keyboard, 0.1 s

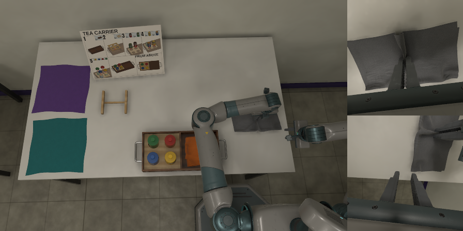R 591 1325 345, -1 97 26, -5 -26 97, 31. L 457 1403 453, 0 100 0, 100 0 8, 6. Base. Camera 1417, 0 95 32, 100 0 0

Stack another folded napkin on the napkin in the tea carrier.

L> z2
